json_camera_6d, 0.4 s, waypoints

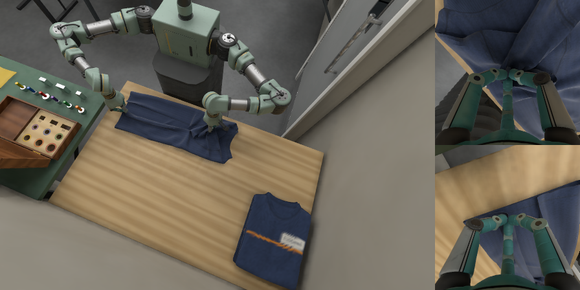R -519 -194 1084, -4 32 95, 91 -37 17, 1, tips 0 -9 145, 7 5 143, -6 5 143. L -27 -103 1057, -4 32 95, -27 91 -32, 3, tips 0 11 144, 8 -4 144, -8 -4 144. Base. Camera 1822, 4 -33 -94
{"right": {"position": [-0.519, -0.194, 1.084], "rotation": [-0.406, -0.870, 0.279, 0.913, -0.373, 0.167], "gripper": 0.001, "thumb": [0.000, -0.009, 0.145], "index": [0.007, 0.005, 0.143], "middle": [-0.006, 0.005, 0.143]}, "left": {"position": [-0.027, -0.103, 1.057], "rotation": [0.961, 0.272, -0.049, -0.273, 0.908, -0.318], "gripper": 0.003, "thumb": [0.000, 0.011, 0.144], "index": [0.008, -0.004, 0.144], "middle": [-0.008, -0.004, 0.144]}, "base": [0.000, 0.000, 0.000]}

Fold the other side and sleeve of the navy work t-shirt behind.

{"right": {"position": [-0.519, -0.193, 1.084], "rotation": [-0.406, -0.870, 0.279, 0.913, -0.373, 0.167], "gripper": 0.000, "thumb": [0.000, -0.003, 0.141], "index": [0.001, 0.000, 0.139], "middle": [0.001, 0.000, 0.139]}, "left": {"position": [-0.028, -0.101, 1.057], "rotation": [0.961, 0.272, -0.049, -0.273, 0.908, -0.318], "gripper": 0.000, "thumb": [0.000, 0.005, 0.141], "index": [-0.001, 0.000, 0.139], "middle": [0.001, 0.000, 0.139]}, "base": [0.000, 0.000, 0.000]}
